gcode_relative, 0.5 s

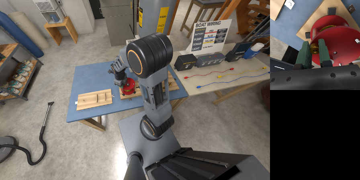R 422 84 952, 0 0 -100, 69 -72 0, 18. Base. Head -22 58. Camera 4 141 1536, 49 -20 -85, -37 -93 0

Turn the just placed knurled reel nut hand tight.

G91 G1 X0.0 Y0.0 Z0.0 A-0.2 B0.2 C-2.9 S33.5
